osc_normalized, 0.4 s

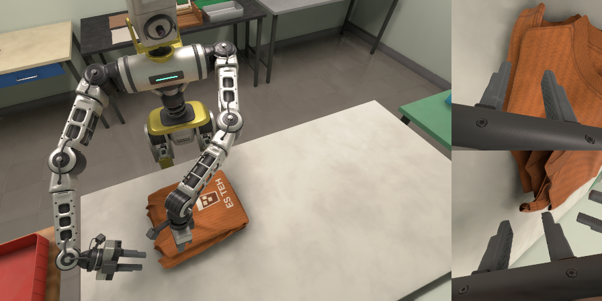R 567 -229 73, 15 83 -53, -54 52 66, 36. L 558 -90 113, 13 -21 -97, -98 -18 -10, 37. Base. Camera 862 19 912, -61 14 -78, 27 96 -4

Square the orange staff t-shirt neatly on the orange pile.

[0.008, 0.022, -0.012, 0.038, 0.158, -0.099, 0.35, 0.015, -0.044, -0.124, -0.011, 0.011, -0.013, 0.32, 0.000, 0.000, 0.000]
